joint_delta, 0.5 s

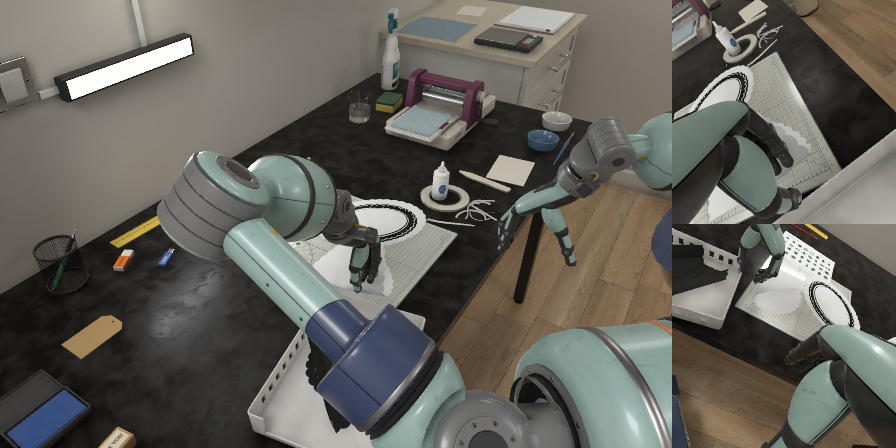R joints 97 39 -83 118 -93 77 -138, 451 -64 180, -22 -10 -97, 75 62 -23, 96, tips 15 -12 123, 21 106 124, 4 107 125, -13 107 122. L joints 127 40 -147 102 -57 29 174, 548 213 76, -17 4 -98, -74 65 16, 22, tips 15 -28 124, 21 -65 125, 4 -65 125, -12 -66 121. Torso joints 278. Camera -210 395 773, 80 -14 -59, -18 -98 -1

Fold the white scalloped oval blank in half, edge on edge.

R499500499500499499500500t500500500i500500500m500500500r500500500 L440455484463508433495499t500500500i500500500m500500500r500500500
